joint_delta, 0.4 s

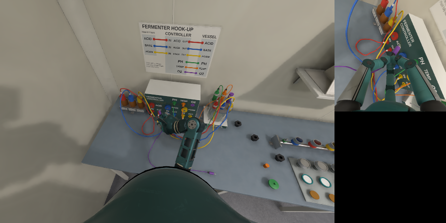R joints 22 11 114 65 -112 42, 524 22 216, 75 38 -54, 54 -82 19, 0, tips 0 -7 152, 5 3 153, -6 3 153. Torso joints 777. Base. Camera 105 -1 815, 61 -1 -79, -1 -100 0

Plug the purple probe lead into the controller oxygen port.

R617548458528501540508t500512493i484491489m516491489 B500500500
